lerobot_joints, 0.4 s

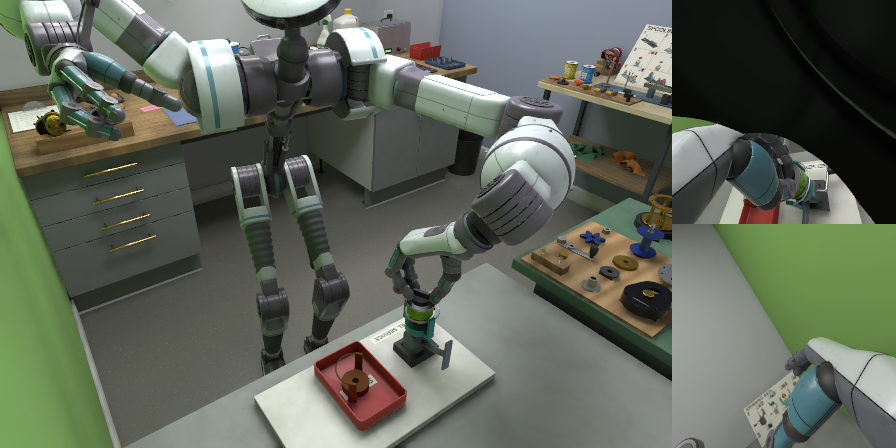R joints 56 140 -25 135 -55 -13 -108, 594 -349 518, 57 73 -38, 82 -54 19, 119, tips 21 -14 152, 30 130 154, 6 130 155. L joints 117 29 -82 78 123 -97 -89, 727 48 173, 0 0 -100, 80 61 0, 22, tips 24 -38 153, 34 -79 154, 8 -81 153. Torso joints 378. Base. Camera 1271 -335 735, -78 31 -54, 37 93 0
{"right_j1.pos": 55.7, "right_j2.pos": 140.4, "right_j3.pos": -24.9, "right_j4.pos": 134.9, "right_j5.pos": -54.7, "right_j6.pos": -12.7, "right_j7.pos": -108.4, "right_grip.pos": 100, "right_thumb_x.pos": 21.4, "right_thumb_y.pos": -13.6, "right_thumb_z.pos": 151.9, "right_index_x.pos": 29.9, "right_index_y.pos": 129.6, "right_index_z.pos": 153.6, "right_middle_x.pos": 5.8, "right_middle_y.pos": 130.3, "right_middle_z.pos": 154.5, "left_j1.pos": 117.4, "left_j2.pos": 28.7, "left_j3.pos": -81.6, "left_j4.pos": 78.4, "left_j5.pos": 122.6, "left_j6.pos": -96.6, "left_j7.pos": -89.4, "left_grip.pos": 18, "left_thumb_x.pos": 24.3, "left_thumb_y.pos": -37.8, "left_thumb_z.pos": 152.7, "left_index_x.pos": 33.5, "left_index_y.pos": -79.4, "left_index_z.pos": 153.9, "left_middle_x.pos": 7.9, "left_middle_y.pos": -81.1, "left_middle_z.pos": 152.6, "t1.pos": 377.5, "forward.pos": 0.0, "left.pos": 0.0, "turn_left.pos": 0.0}

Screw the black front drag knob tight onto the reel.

{"right_j1.pos": 54.9, "right_j2.pos": 140.4, "right_j3.pos": -25.1, "right_j4.pos": 135.0, "right_j5.pos": -54.6, "right_j6.pos": -13.4, "right_j7.pos": -108.7, "right_grip.pos": 100, "right_thumb_x.pos": 21.2, "right_thumb_y.pos": -13.5, "right_thumb_z.pos": 151.9, "right_index_x.pos": 30.0, "right_index_y.pos": 129.5, "right_index_z.pos": 153.6, "right_middle_x.pos": 5.7, "right_middle_y.pos": 130.2, "right_middle_z.pos": 154.5, "left_j1.pos": 117.2, "left_j2.pos": 25.0, "left_j3.pos": -82.5, "left_j4.pos": 74.7, "left_j5.pos": 121.2, "left_j6.pos": -104.7, "left_j7.pos": -101.0, "left_grip.pos": 6, "left_thumb_x.pos": 14.3, "left_thumb_y.pos": -54.5, "left_thumb_z.pos": 146.7, "left_index_x.pos": 32.4, "left_index_y.pos": -71.7, "left_index_z.pos": 151.9, "left_middle_x.pos": 8.9, "left_middle_y.pos": -75.5, "left_middle_z.pos": 151.4, "t1.pos": 381.7, "forward.pos": -0.1, "left.pos": 0.0, "turn_left.pos": 0.0}
